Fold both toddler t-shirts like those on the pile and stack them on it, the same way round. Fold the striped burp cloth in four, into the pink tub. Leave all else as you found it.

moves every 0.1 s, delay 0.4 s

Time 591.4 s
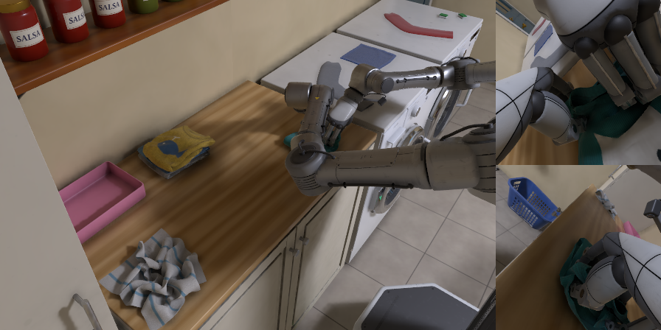C542 R570725530480598504438491422008t518545629i524568634m507572634r489572632e679682563 L549725546486598512438501422008t518455629i525431634m506430633r489428631e537672435

R498502497t500501500i501502501m500499500r500498500 L497501496t498509503m500500501r500499500
R498502497499500500500t500505499i500501500r500496500 L497502496t499504501r500503500
R499502497t501512497i500497499m500497499r500494500 L497502496499500500500t500494499i500506499m500503499r500505500
R499501497499500500500t502521493i499492497m499495498 Lt501486496i499511497m500506498
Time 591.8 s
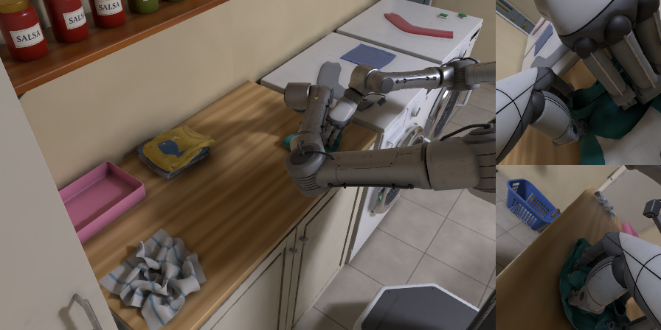C542 R569725530479598503438489422023t515531634i524569635m507572635r489572631e679682563 L549725546486598512437501422012t517459631i524431634m506430635r489431632e537672434

R498501496499500501500t503528488i499487496m499492497 L498502497t502478492i498515495m500508497r500503500
R499501497499500501500t503528487i498485495m500491497 L498502497t502474488i498517494m500509497r500502500
R499501497499500501500t502526487m500492497 L498502497t502474487i498518493m500508497r500502500
Rt502526487i498484494m500492497r500499500 L498502497t503473486i498519493m500509497r500502500
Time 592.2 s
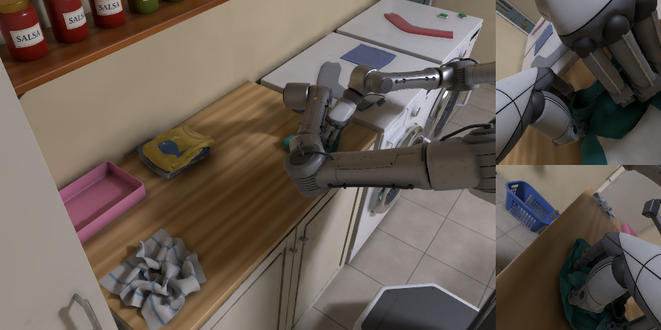C542 R569725529479598502438488423017t516535633i524567634m507569635r489568631e679683563 L548725545486598512437501422014t517461632i525430635m506430635r489432632e536672434

R499501498499500500500t503527487i499483494m499491497r500498500 L498502496t503473487r500502500
R500501498499500500500t503527486r500497500 Lt502474487r500502500
R500501498t503528486i498482493m500490497 Lt502476488r500502500
Rt503527487r500497500 L499502498t502479490i499518494m499508497r500502500
